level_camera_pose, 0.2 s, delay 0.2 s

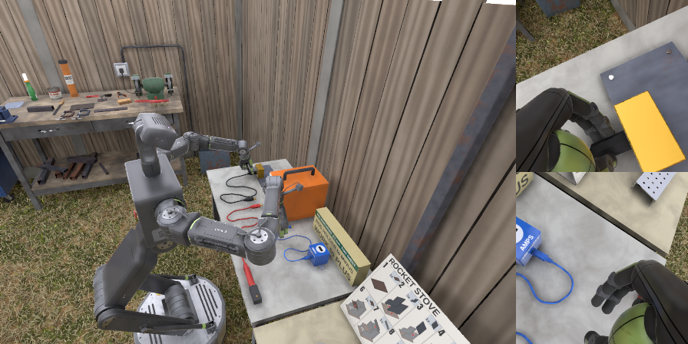R 117 855 842, -2 92 39, 24 38 -89, 27, tips 14 25 124, 24 68 126, 6 67 125, -10 40 66, -22 39 59. L -11 1001 1470, 39 89 -24, 30 -37 -88, 15, tips 14 -32 123, 25 -61 125, 6 -62 125, -10 -43 56, -22 -42 51. Base. Camera 1047, 2 56 83, 100 -3 0
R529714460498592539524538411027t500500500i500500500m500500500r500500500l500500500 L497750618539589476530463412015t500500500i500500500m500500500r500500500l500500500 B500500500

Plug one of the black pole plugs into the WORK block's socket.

R530714460498592539523538411027i499500500m499500500 L496750617538589475530463412000t506463481i496519492m499519491 B500500499
